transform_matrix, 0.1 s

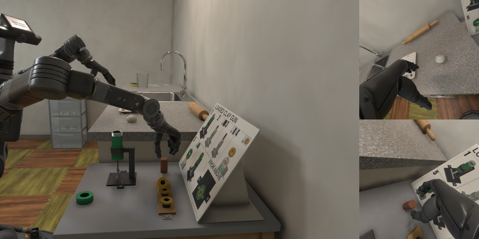R 583 -432 81, 0 0 -100, 97 26 0, 48, tips 15 15 124, 23 79 125, 7 78 125, -10 41 65, -22 39 59. L 437 -11 283, 0 0 -100, -100 0 0, 96, tips 15 12 123, 21 -106 124, 4 -106 125, -13 -107 122, -28 -104 102. Camera 157 -1300 437, 47 85 -23, 88 -48 3
right matrix: -0.256 0.967 0.000 0.583 0.967 0.256 0.001 -0.432 0.001 0.000 -1.000 0.081; gripper: 0.048; thumb: 0.015 0.015 0.124; index: 0.023 0.079 0.125; middle: 0.007 0.078 0.125; ring: -0.010 0.041 0.065; little: -0.022 0.039 0.059
left matrix: 0.000 -1.000 -0.002 0.437 -1.000 0.000 0.001 -0.011 -0.001 0.002 -1.000 0.283; gripper: 0.096; thumb: 0.015 0.012 0.123; index: 0.021 -0.106 0.124; middle: 0.004 -0.106 0.125; ring: -0.013 -0.107 0.122; little: -0.028 -0.104 0.102

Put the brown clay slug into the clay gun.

right matrix: -0.256 0.967 0.000 0.581 0.967 0.256 0.001 -0.431 0.001 0.000 -1.000 0.068; gripper: 0.039; thumb: 0.015 0.021 0.124; index: 0.023 0.074 0.125; middle: 0.007 0.073 0.125; ring: -0.010 0.041 0.066; little: -0.021 0.039 0.059
left matrix: 0.000 -1.000 -0.001 0.436 -1.000 0.000 0.000 -0.012 0.000 0.001 -1.000 0.283
